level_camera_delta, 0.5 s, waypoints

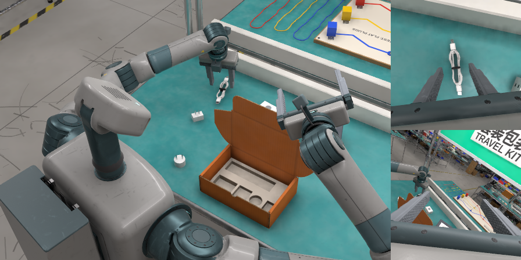R 224 832 966, 7 19 98, 93 -37 1, 128. L 31 1269 1513, 7 97 24, 96 0 -28, 64. Base. Camera 1317, -4 71 71, 100 5 0

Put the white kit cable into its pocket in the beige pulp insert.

R500500500500500500500 L501521505500500500500
